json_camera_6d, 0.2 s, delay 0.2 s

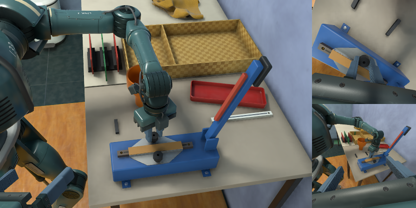R -201 124 538, 30 -37 88, 93 -10 -36, 110. L -6 92 938, -4 68 73, 85 -37 38, 26. Base. Camera 847, 4 -68 -74
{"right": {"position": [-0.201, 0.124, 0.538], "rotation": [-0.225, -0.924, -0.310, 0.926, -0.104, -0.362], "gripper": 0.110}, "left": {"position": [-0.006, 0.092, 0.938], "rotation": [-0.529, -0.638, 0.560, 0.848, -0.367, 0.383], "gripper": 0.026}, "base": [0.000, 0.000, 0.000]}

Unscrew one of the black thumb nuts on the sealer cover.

{"right": {"position": [-0.201, 0.124, 0.538], "rotation": [-0.225, -0.924, -0.310, 0.926, -0.104, -0.362], "gripper": 0.110}, "left": {"position": [-0.005, 0.092, 0.938], "rotation": [-0.756, -0.501, 0.421, 0.653, -0.540, 0.531], "gripper": 0.015}, "base": [0.000, 0.000, 0.000]}
